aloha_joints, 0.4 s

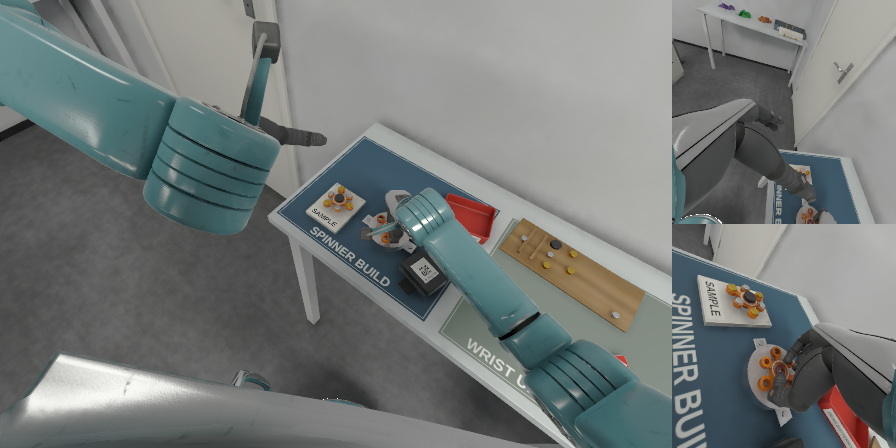R joints 31 5 -45 78 1 -63 38, 519 -38 22, 1 0 -100, 99 15 1, 10, tips 17 29 106, 18 65 107, 6 43 74. L joints 99 34 -98 144 -132 115 24, 419 143 337, 72 -36 -59, -23 -93 29, 96, tips 15 12 123, 21 -106 124, 4 -106 125. Torso joints 382. Base. Camera 113 12 626, 54 10 -83, 18 -98 0
[1.734, 0.591, -1.710, 2.513, -2.298, 2.008, 0.422, 1.00, 0.015, 0.012, 0.123, 0.021, -0.106, 0.124, 0.004, -0.106, 0.125, 0.549, 0.096, -0.790, 1.361, 0.011, -1.106, 0.665, 0.11, 0.017, 0.029, 0.106, 0.018, 0.065, 0.107, 0.006, 0.043, 0.074, 0.382, 0.000, 0.000, 0.000]

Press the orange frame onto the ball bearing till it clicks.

[1.735, 0.596, -1.711, 2.504, -2.300, 1.997, 0.412, 1.00, 0.015, 0.012, 0.123, 0.021, -0.106, 0.124, 0.004, -0.106, 0.125, 0.541, 0.084, -0.795, 1.288, 0.000, -1.041, 0.671, 0.11, 0.018, 0.029, 0.107, 0.017, 0.065, 0.108, 0.006, 0.044, 0.073, 0.382, 0.000, 0.000, 0.000]
